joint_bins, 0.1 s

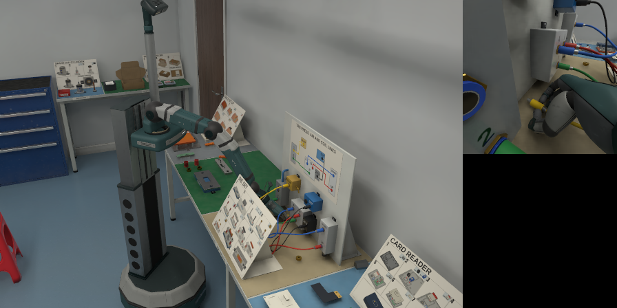R joints 0 93 56 -19 52, 789 35 850, 38 47 -79, 78 -63 0, 7, tips 17 31 106, 18 63 108, 6 43 74. Torso joints 859. Base. Camera 1234 -1655 2063, -37 82 -44, 91 41 0

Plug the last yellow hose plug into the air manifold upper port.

128 128 128 128 128 10 128 128 128 128 127 128 128 128 128 128 128 128 128
